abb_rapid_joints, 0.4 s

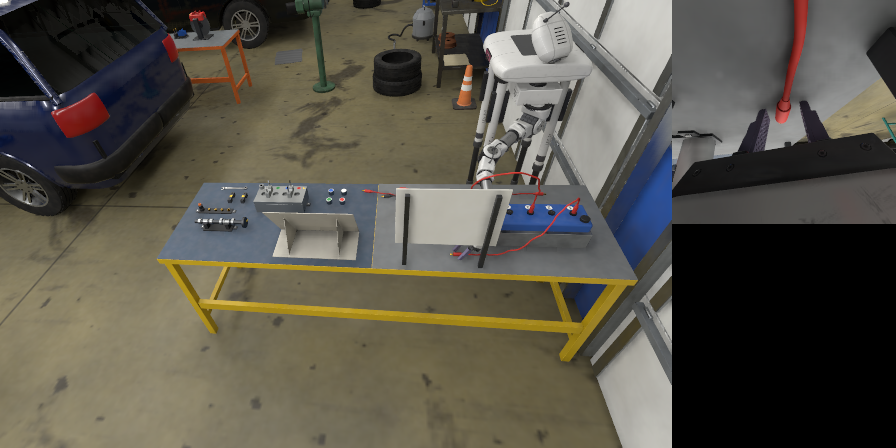R joints 48 87 -107 50 -117 67 -99, 896 -397 16, 20 -54 -82, 93 36 -2, 43. Torso joints 638. Base. Camera 2075 -694 1356, -70 -16 -69, -13 99 -10
MoveAbsJ [48.5,86.8,-107.2,49.8,-117.1,66.7,-98.8], vmax, fine, tool0;
g_MoveTo 43.4;
Set_torso [637.8];
Set_base [0.0,0.0,0.0];

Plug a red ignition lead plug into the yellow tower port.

MoveAbsJ [48.4,86.8,-107.2,49.7,-117.1,66.6,-98.8], vmax, fine, tool0;
g_MoveTo 0.3;
